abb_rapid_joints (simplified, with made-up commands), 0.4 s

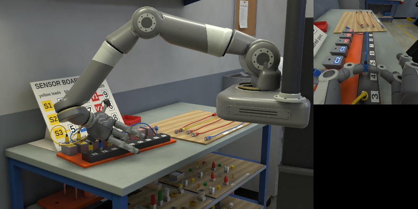R joints -21 68 4 75 -73 107 -147, 557 39 64, -33 -78 -53, -92 39 0, 6, tips 0 -16 158, 30 94 177, 0 13 160, -30 95 177. Torso joints 866. Base. Camera -159 1385 506, 38 -90 -20, -92 -39 1
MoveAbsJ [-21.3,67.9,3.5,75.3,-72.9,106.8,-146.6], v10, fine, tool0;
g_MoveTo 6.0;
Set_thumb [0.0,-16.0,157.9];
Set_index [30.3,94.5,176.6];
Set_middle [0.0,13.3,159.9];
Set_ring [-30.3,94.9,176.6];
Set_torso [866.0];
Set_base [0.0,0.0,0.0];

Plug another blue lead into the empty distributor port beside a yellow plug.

MoveAbsJ [-22.1,69.1,3.6,72.6,-72.5,108.0,-147.8], v40, fine, tool0;
g_MoveTo 0.0;
Set_thumb [0.0,-6.5,152.6];
Set_index [30.3,94.6,176.7];
Set_middle [0.0,-1.6,151.6];
Set_ring [-30.3,94.8,176.7];
